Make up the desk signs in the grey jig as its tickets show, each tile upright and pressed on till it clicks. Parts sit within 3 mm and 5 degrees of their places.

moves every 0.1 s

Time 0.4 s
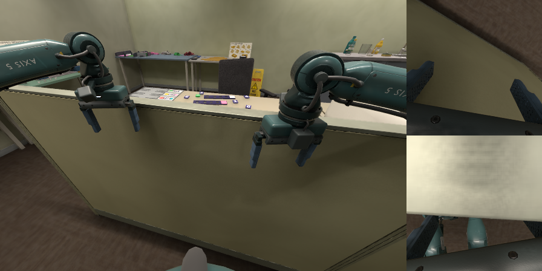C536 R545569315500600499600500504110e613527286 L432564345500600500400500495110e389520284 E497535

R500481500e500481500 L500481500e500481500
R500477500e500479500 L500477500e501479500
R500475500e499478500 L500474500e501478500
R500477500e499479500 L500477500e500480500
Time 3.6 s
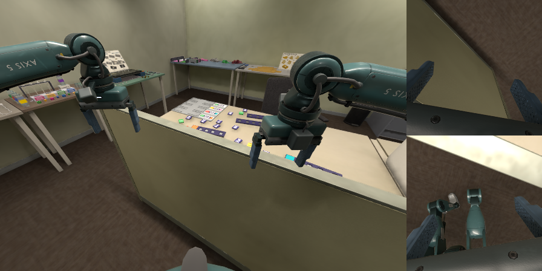C536 R545569315500600499600500504110e615526283 L432564345500600500400500495110e392520287 E497535

B497509576
B497509575
B498509573
B498509568
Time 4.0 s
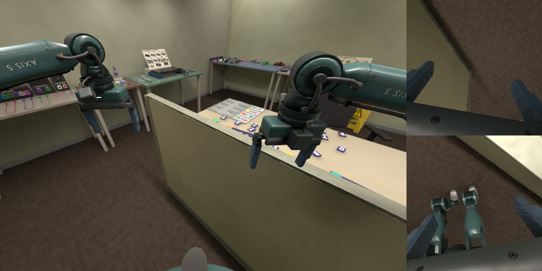C536 R545569315500600499600500504110e613526286 L432564345500600500400500495110e389520284 E497535

B498508560
B499506551
B499505541
B499504530
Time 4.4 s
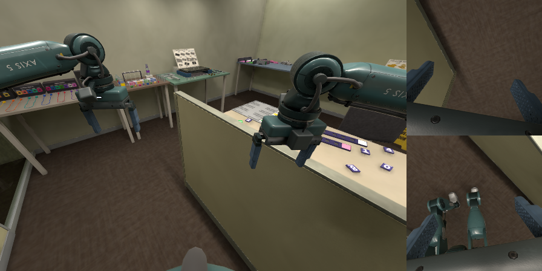C536 R545569315500600499600500504110e614526285 L432564345500600500400500495110e390520285 E497535

B500502518
B501500508
B504496506
B510489514
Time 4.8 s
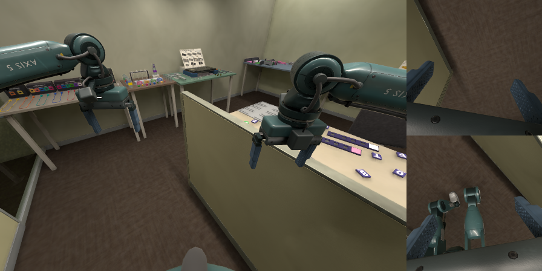C536 R545569315500600499600500504110e613526286 L432564345500600500400500495110e389520284 E497535

B518483525
B524478534
B529473541
B532469546
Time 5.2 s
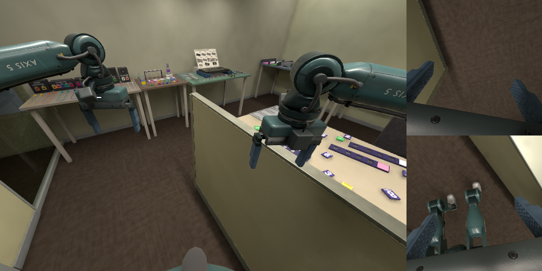C536 R545569315500600500600500504110e612526282 L432564345500600500400500495110e389520284 E497535

B535468549
B536468550
B535468549
B533469547
